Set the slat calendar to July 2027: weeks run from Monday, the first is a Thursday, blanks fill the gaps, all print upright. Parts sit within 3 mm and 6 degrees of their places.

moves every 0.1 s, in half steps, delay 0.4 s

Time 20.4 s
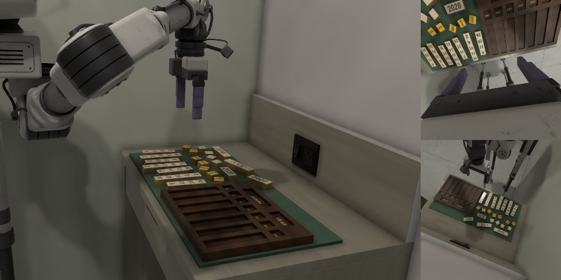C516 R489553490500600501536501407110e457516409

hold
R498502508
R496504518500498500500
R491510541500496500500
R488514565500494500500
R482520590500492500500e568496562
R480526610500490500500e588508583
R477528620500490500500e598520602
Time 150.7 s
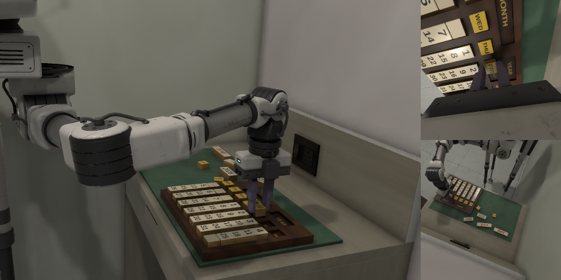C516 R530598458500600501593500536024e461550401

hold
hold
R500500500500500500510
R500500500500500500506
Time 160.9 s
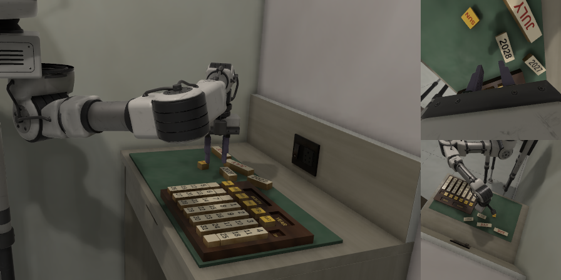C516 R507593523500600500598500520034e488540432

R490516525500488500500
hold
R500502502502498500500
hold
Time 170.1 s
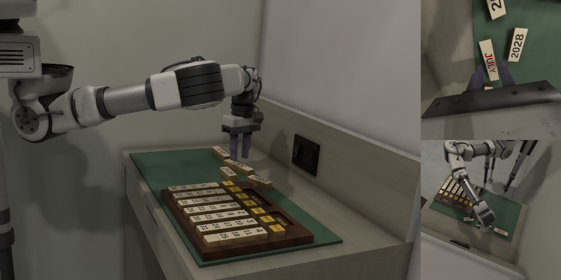C516 R526597540500600500421500438034e496531456

R500514500
R500524500
R500526500
R500524500
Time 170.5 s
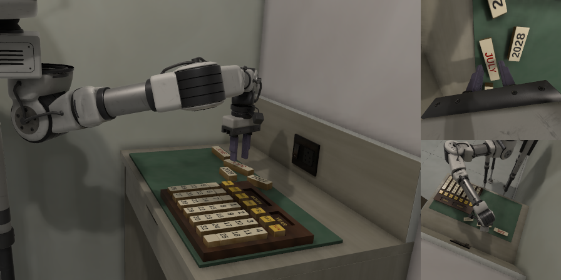C516 R526597541500600501422500438034e496531456

R500516500
R500508500500500500483
hold
hold
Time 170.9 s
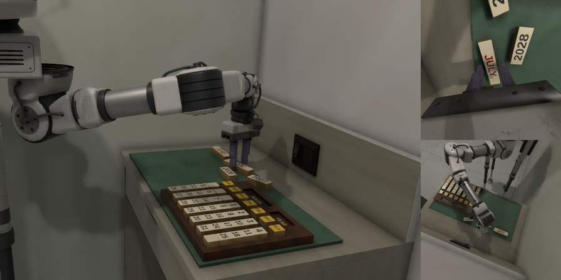C516 R526602541500600501422500438034e496533456

hold
hold
hold
R500496500500500500491
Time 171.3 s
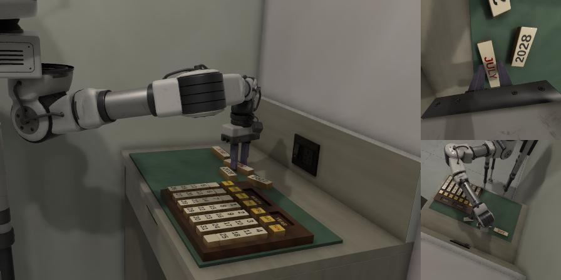C516 R526603541500600501422500438025e496534456

R500484500
R500470498500498500500e496480501
R500462492500490500500
R502460484500478500500
R505464470500458500500
R506470456500438500500
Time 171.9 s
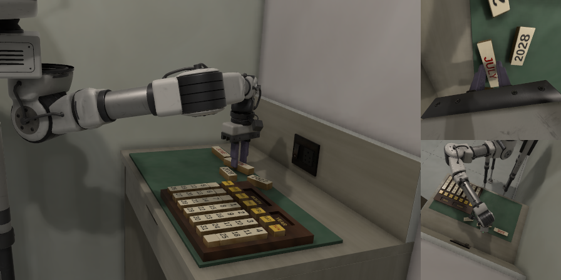C516 R526601541500600501422500438024e496534456

R507478442500420500500e486504452
R508484434500406500500e483506447
R507492430498400502500e482512445
R507496430498400502500e482520445
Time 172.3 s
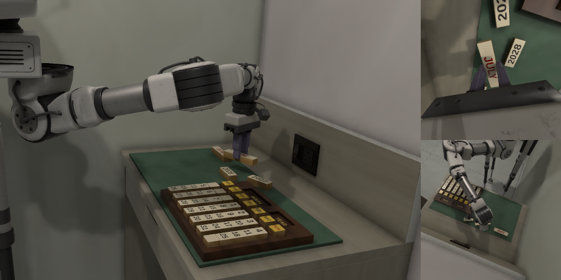C516 R526593536500600501438501422024e495531453

R507500430500400500500e480524444
R509500430500400500500e477522446
R510500428500400500500e476522450
R507500430500400500500e474518451
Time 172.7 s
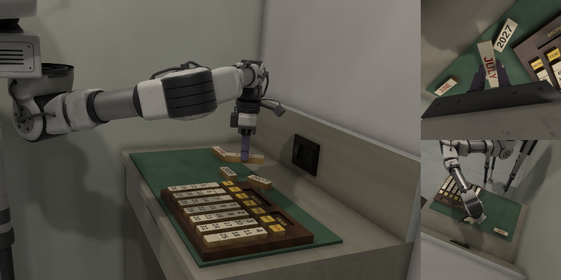C516 R528591524500600501491501400024e491532442

R507502430500400500500e474520453
R509500430498400500500e471516455
R509502430500400500500e471518457
R507506432500402500500e470520459
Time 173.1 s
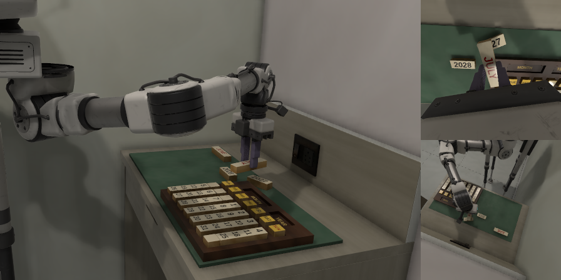C516 R529590509499600501559501419024e487537430

R508508438500414500500
R505512450498428498500
R503514466498450498500
R502514480500470500500
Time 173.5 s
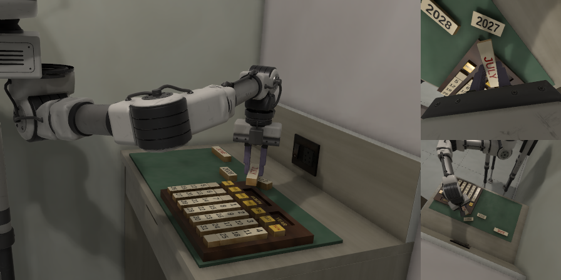C516 R531591493499600501599501488024e481541421

R502510492500486502500
hold
R500500500
hold
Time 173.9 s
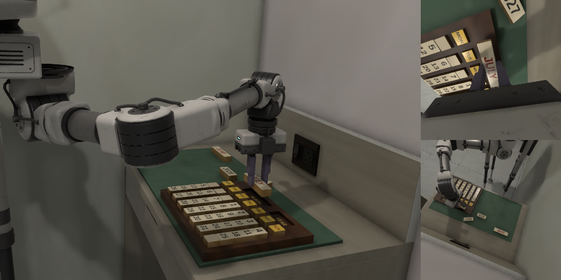C516 R532593484500600501594499533024e476546414

R500500500
R500504502
R500510502
R500512500
R500512500e500500500
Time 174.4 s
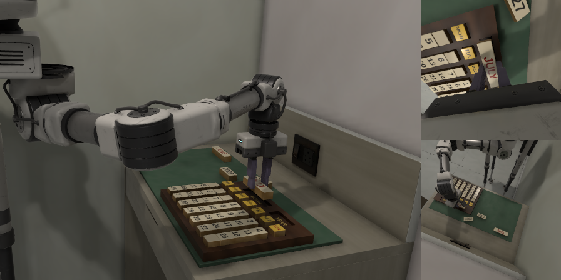C516 R532594483500600500593500536024e476547414

R500512502e498502498
R500512502e498504498
R500512500e498506498
R500512498e498508498
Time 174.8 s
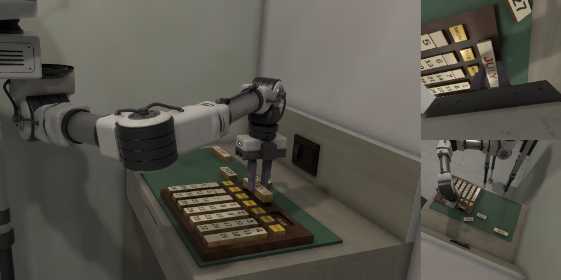C516 R532596483500600500593500536024e476548414

R500512500e498506498
R500512500e498506498
Re500502500
hold
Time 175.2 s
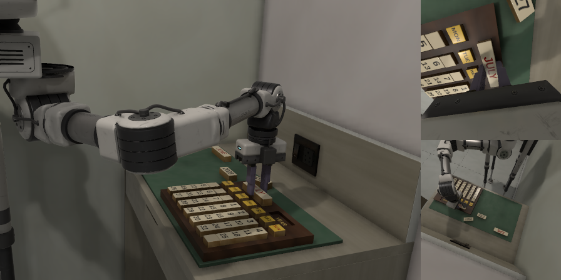C516 R532599483500600501593500536024e476548414

hold
hold
R500502500502500500510
R500502500502500500506
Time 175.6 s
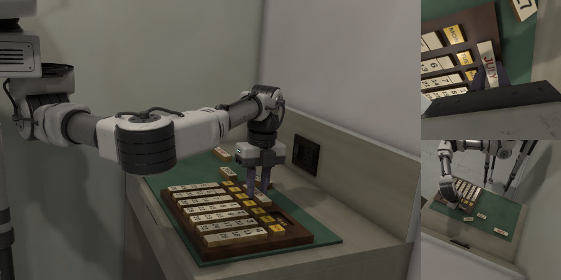C516 R532600483500600500593500536024e476549414

hold
hold
hold
hold
R500494500
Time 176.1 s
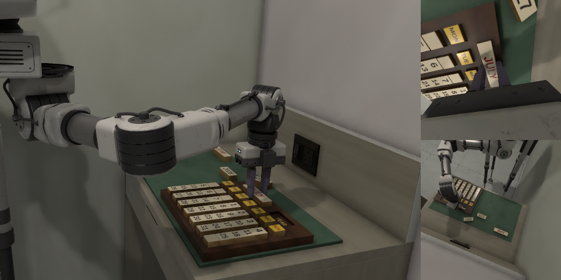C516 R532600483500600501593500536024e476549414

R500484500
R503476507500496500500
R503474521500492500500
R508480545500482500500
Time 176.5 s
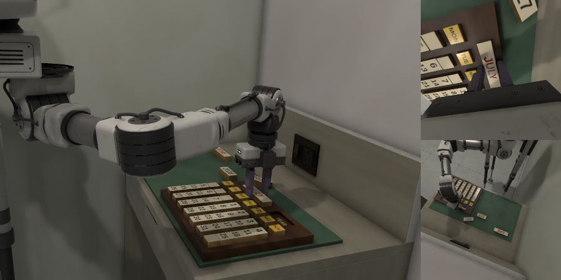C516 R532601483499600501593500536030e476550413

R514486575500470500500e544488553
R517492598498460498504e554488571
R519500607498456498500e556492582
R518508594500462500500
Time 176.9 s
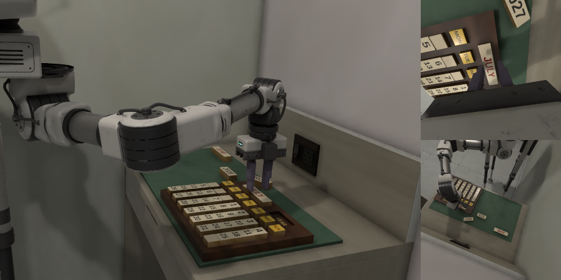C516 R533596485499600501592500539030e477548415

R512514566500474500500
R506516536500486500500
R503508515
hold
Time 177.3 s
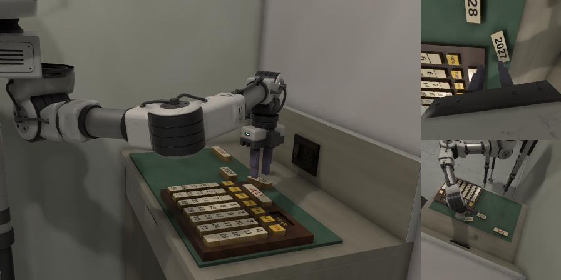C516 R536595503500600500579500562030e487546429

R500500500
hold
R500506500
R500516500
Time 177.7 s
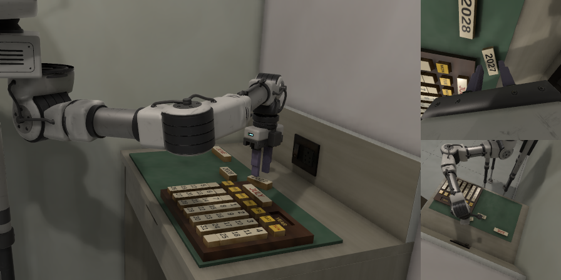C516 R538597513499600500570500571034e492547437

R500526500500498500500
R500528500
R500522500
R500512500
hold
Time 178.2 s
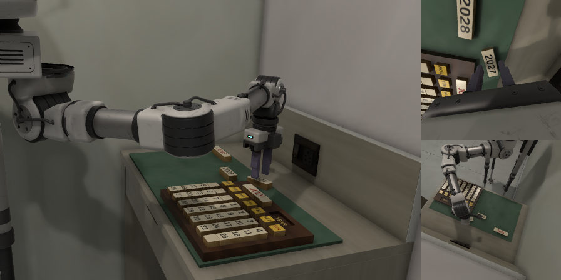C516 R538599513500600500570500571034e492548436

hold
R500500500500500500483
hold
hold
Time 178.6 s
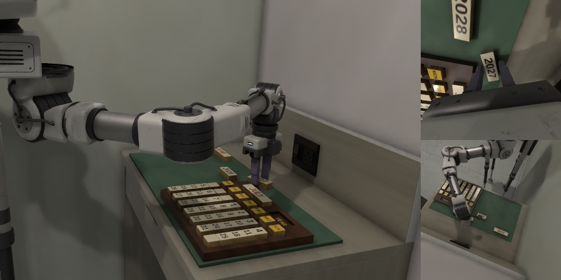C516 R538603513500600500570500572034e492551436

hold
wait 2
R500498500500500500491
R500488500e497488495
R500472498e497478497
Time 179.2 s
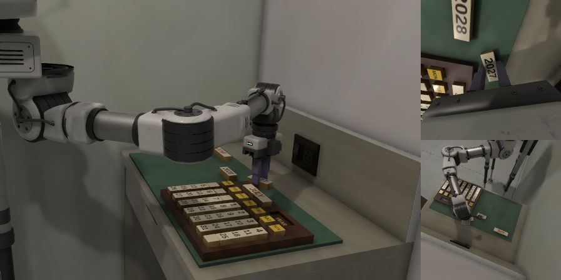C516 R538603513500600500570500572024e492551436

R500462490500502500500
R501460478500506500500
R504462456500510500500
R507468434500514500500
R507478411500518500500e466490443
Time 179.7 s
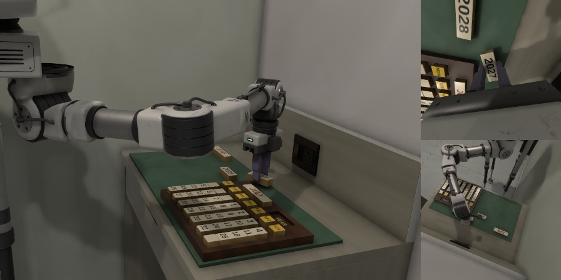C516 R538600513500600500570500572024e492549436

R509484395500522500500e459490438
R509490387500524500500e451494434
R509498387500524500500e452502440
R511502388500524500500e451502444
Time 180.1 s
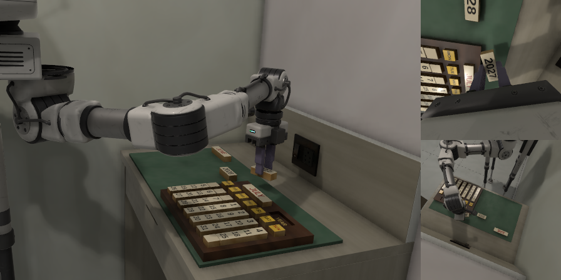C516 R539592502500600500575500566024e488546431

R510504390500524500500e454504451
R510508402500522500500e460504460
R508512418500518500500
R505514442498512500500
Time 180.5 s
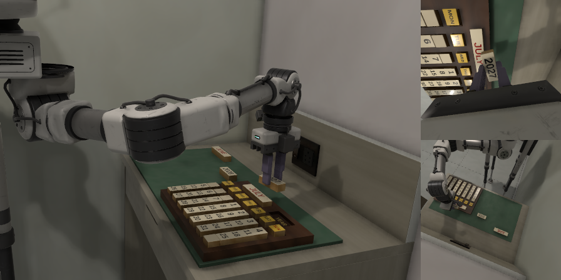C516 R541591479500600501586499552024e478545417

R502514462498506500500
R502510482
R501504494500502500500
hold
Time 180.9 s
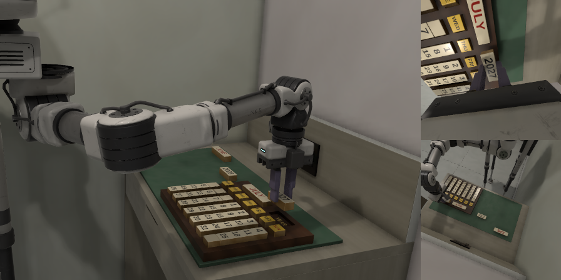C516 R542592461500600501592499540024e470546408

hold
R500502500
R500506500
R500510502
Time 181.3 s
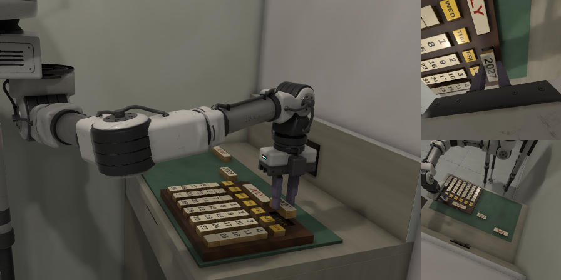C516 R543594456500600501593499536024e468547407

R500512502
R500512502
R500512500
R500512500
R500512500
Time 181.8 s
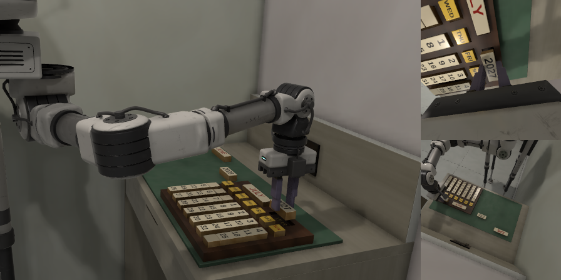C516 R543595456501600501593499536024e468548406

R500512500
R500512500
R500510500
hold
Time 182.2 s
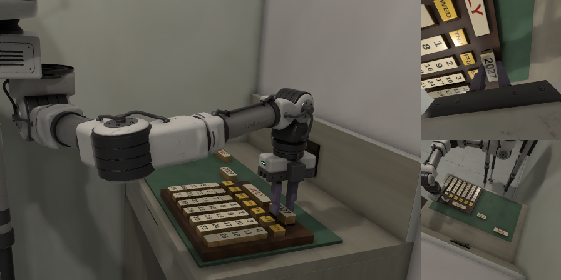C516 R543598456501600501593499536024e468550406

hold
R500502500500500500510
R500502500500500500506
hold
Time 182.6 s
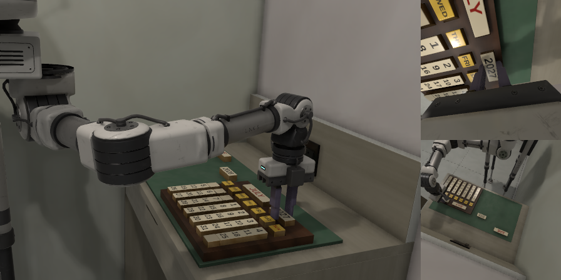C516 R543600456500600501593499536024e468551406

hold
R500494500
R500482500e503486503
R500474500e502478502
R498474500
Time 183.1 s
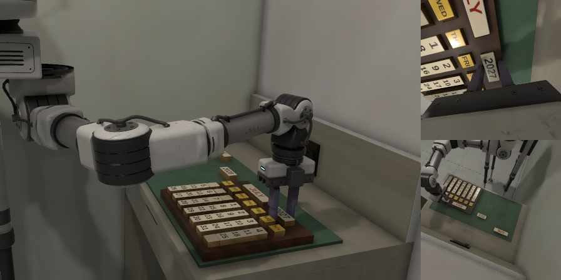C516 R543601456500600501593499536030e468551406

R494468499500500500540
R488450497500500500540
R479432495500500500540
R467416493500500500540e475442490
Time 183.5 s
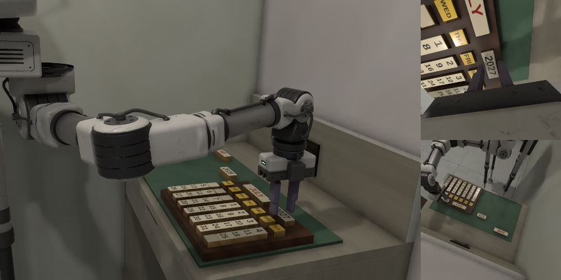C516 R543597456501600501593499536030e468549406

R455410490500500502540e460420487
R447412488500500502540e456430486
R441422487500500500540e453456481
R436430484e449468479
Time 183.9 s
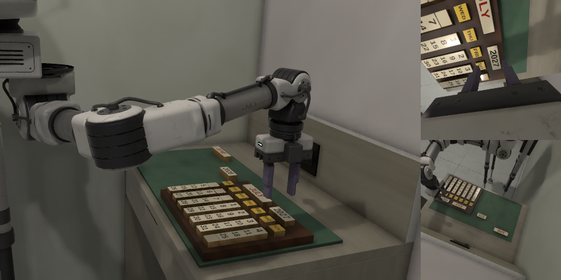C516 R539585455501600501593499536054e466544406

R434440483e449470480
R438454486
R451472489
R467486491
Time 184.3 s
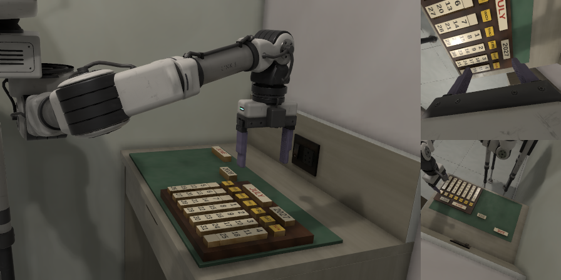C516 R529570453501600500593499536088e458531403

R482494496
R492498498
hold
hold
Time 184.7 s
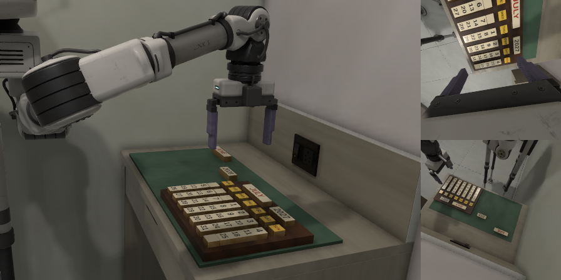C516 R517559450501600500593499536110e448527398

hold
hold
hold
hold
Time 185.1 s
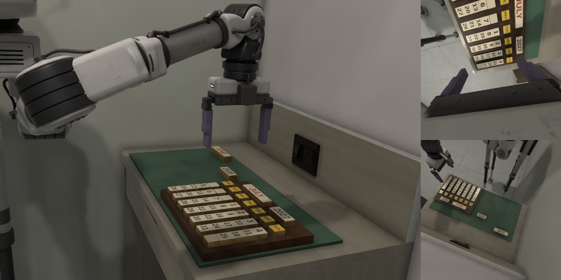C516 R514559450501600500593499536110e446527398

hold
hold
hold
hold
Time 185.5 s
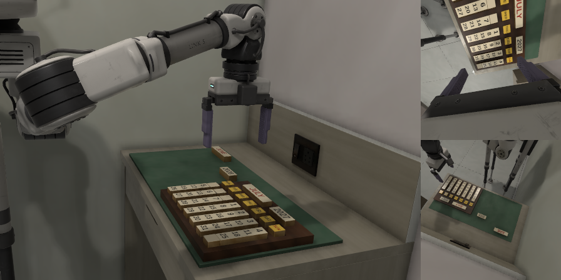C516 R514559450500600500593499536110e446527398

hold
hold
hold
hold
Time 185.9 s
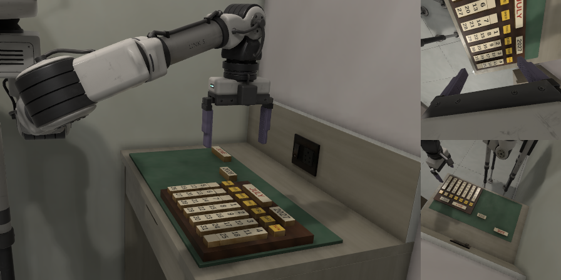C516 R514559450500600500593499536110e446527398

done
